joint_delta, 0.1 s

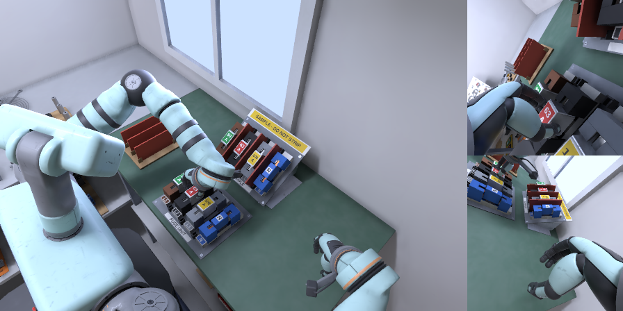R joints 73 114 -53 111 -68 67 128, 459 -365 152, 0 0 -100, 67 74 0, 37, tips 12 14 104, 18 64 105, 3 65 105. L joints 130 26 -101 99 -103 127 -50, 392 26 64, -17 2 -98, -2 -100 -1, 25, tips 13 -20 104, 17 -58 105, 3 -58 106. Torso joints 155. Base. Camera 145 -424 803, 44 49 -76, 74 -67 0

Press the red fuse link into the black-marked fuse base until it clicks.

R499500499500501499499499t500500500i500500500m500500500 L504501501498502503495501t500501500i500500500m500500500 B500500500
